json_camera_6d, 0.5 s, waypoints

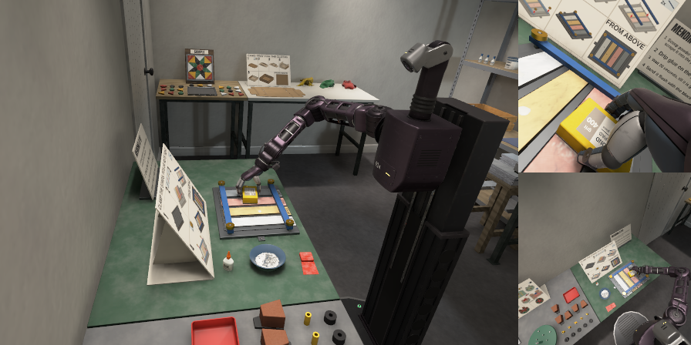R -41 86 1395, -4 95 30, -97 4 -24, 53, tips 19 4 104, 17 70 105, 4 69 105, -11 67 102, -23 66 92. Base. Camera 765, 7 -88 -46
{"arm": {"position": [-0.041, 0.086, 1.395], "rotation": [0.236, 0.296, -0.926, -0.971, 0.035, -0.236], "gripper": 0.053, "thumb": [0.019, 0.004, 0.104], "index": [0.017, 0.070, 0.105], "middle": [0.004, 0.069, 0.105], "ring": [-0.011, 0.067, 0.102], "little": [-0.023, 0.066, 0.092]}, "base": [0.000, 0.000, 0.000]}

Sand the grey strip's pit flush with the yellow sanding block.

{"arm": {"position": [-0.046, 0.093, 1.399], "rotation": [0.233, 0.293, -0.927, -0.972, 0.049, -0.229], "gripper": 0.039, "thumb": [0.016, 0.046, 0.094], "index": [0.017, 0.049, 0.101], "middle": [0.003, 0.060, 0.103], "ring": [-0.010, 0.062, 0.101], "little": [-0.023, 0.065, 0.092]}, "base": [0.000, 0.000, 0.000]}
